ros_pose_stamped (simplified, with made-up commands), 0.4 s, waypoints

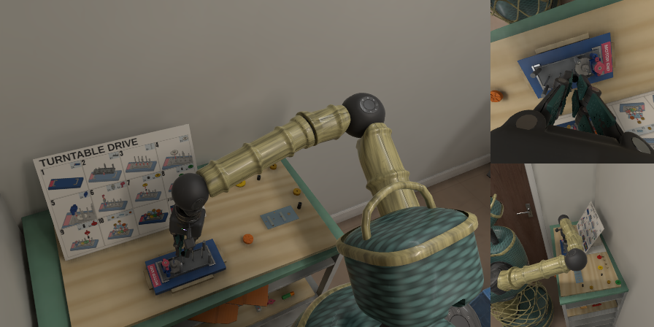R 519 211 108, 4 7 -100, 49 87 8, 12. Camera -80 359 1059, 63 -32 -71, -37 -92 8
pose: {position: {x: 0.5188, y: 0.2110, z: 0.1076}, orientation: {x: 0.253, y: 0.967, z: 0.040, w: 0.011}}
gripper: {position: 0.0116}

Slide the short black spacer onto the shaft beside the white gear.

pose: {position: {x: 0.5190, y: 0.2109, z: 0.1037}, orientation: {x: 0.253, y: 0.967, z: 0.041, w: 0.011}}
gripper: {position: 0.0090}
